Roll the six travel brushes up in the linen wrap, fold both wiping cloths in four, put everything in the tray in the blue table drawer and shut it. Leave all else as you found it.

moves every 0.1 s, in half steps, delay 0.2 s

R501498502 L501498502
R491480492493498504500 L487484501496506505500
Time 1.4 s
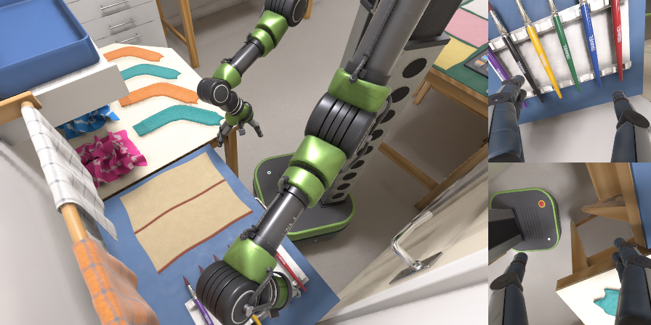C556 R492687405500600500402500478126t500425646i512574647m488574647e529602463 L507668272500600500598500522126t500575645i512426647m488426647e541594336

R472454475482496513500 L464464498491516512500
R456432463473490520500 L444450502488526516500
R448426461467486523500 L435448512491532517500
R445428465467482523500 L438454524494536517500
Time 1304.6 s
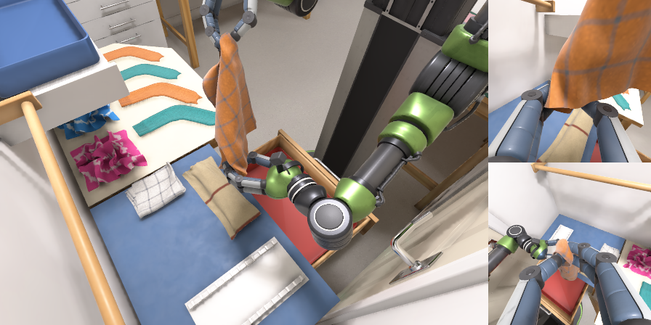C556 R487567359478568430407506535000t500493647i512503647m488505649e532586448 L489623332409520535536502593000t500505647i512495647m488493648e593585354

R480518511500512500500 L503474482467482484500
R481516509499512502500 L502474484466482486500
R483516507499510502500 L502476487465484487500
R484514506500510500500 L501474488465484490500
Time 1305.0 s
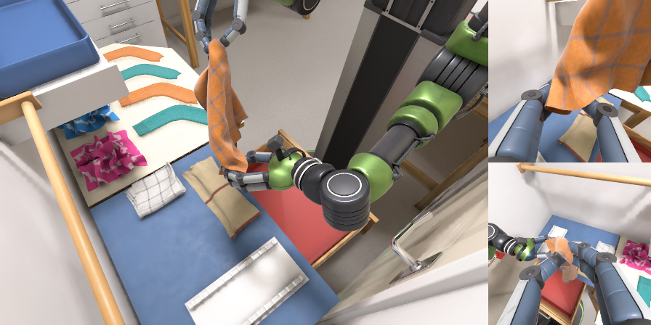C556 R483570361473568432410506543000t500493647i512504647m488505649e534586450 L489618327409536519526516595000t500505647i512495647m488493648e598586359

R485516507500510500500 L501476488465484490500
R485516507500510500500 L499476487465484487500
R484516508500508500500 L500476486465484487500
R483514507500508500500 L499476487465484487500
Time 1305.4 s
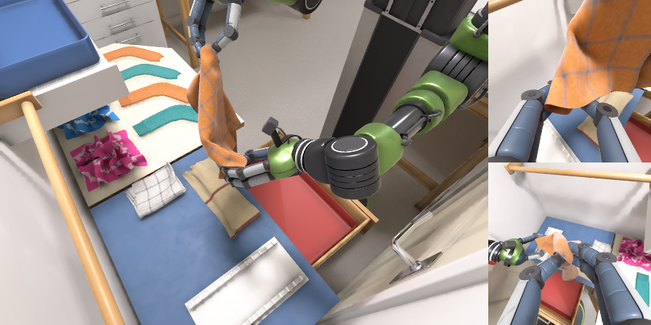C556 R479573362468568434413506548000t500493647i512504647m488505649e536586451 L489614324411545501518535592000t500505647i512495647m488493648e602587363

R484514506500508500500 L501478488464484489500
R484516506500510500500 L501476488464484489500
R484516506500510500500 L501474488464486489500
R484518506499510502500 L499472487464486489500
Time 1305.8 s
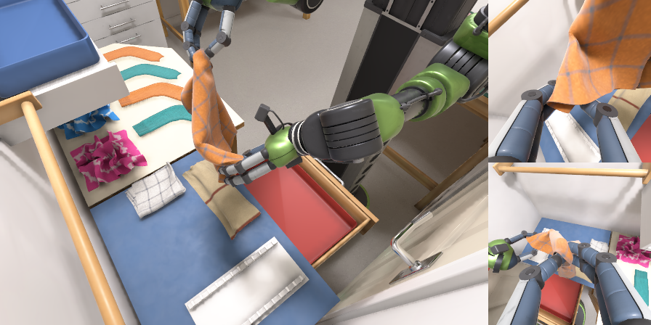C556 R475577363465568436416506553000t500493647i512504647m488505649e538587453 L489610321416550479513556582000t500505647i512495647m488493648e605587366

R482520505499510502500 L499472487464488489500
R480522503500512500500 L499470484463490486500
R479524502500512500500 L498468486463492486500
R478528499500512500500 L496464485465496487500
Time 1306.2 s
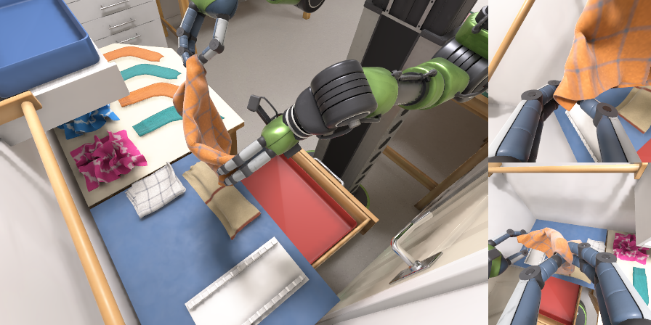C556 R472580364460568438419506559000t500493647i512504647m488505649e539587454 L489606318422549461511572568000t500505647i512495647m488493648e605587365

R480532498500512500500 L496462488466500489500
R481532496500512500500 L496460488469506488500
R482532495500512500500 L496458488472510488500
R480532493499512502500 L495458489475512487500
